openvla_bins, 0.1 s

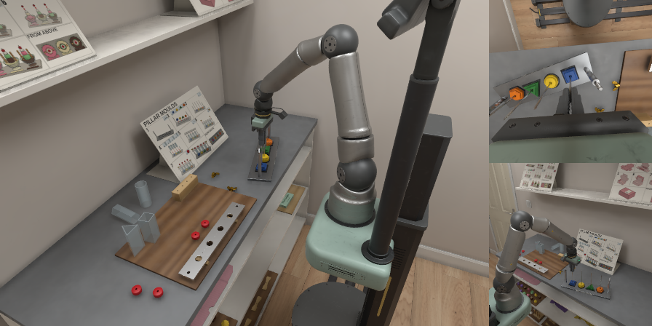R 73 -88 1352, 1 82 58, -43 52 -73, 4. Camera 1671, -5 -82 -57

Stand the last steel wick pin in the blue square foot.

128 130 129 128 128 128 0
